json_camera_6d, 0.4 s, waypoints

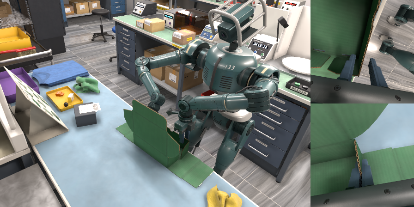R -82 162 1251, -46 89 5, -73 -40 55, 2. L 144 173 1193, 2 83 55, 69 -41 60, 31. Base. Camera 1726, 4 -83 -56
{"right": {"position": [-0.082, 0.162, 1.251], "rotation": [-0.506, -0.218, -0.834, -0.731, -0.405, 0.549], "gripper": 0.002}, "left": {"position": [0.144, 0.173, 1.193], "rotation": [-0.724, -0.367, 0.585, 0.690, -0.412, 0.595], "gripper": 0.031}, "base": [0.000, 0.000, 0.000]}

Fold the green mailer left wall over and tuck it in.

{"right": {"position": [-0.084, 0.168, 1.256], "rotation": [-0.495, -0.265, -0.828, -0.724, -0.401, 0.561], "gripper": 0.000}, "left": {"position": [0.172, 0.138, 1.114], "rotation": [-0.881, -0.392, 0.265, 0.458, -0.563, 0.688], "gripper": 0.031}, "base": [0.000, 0.000, 0.000]}
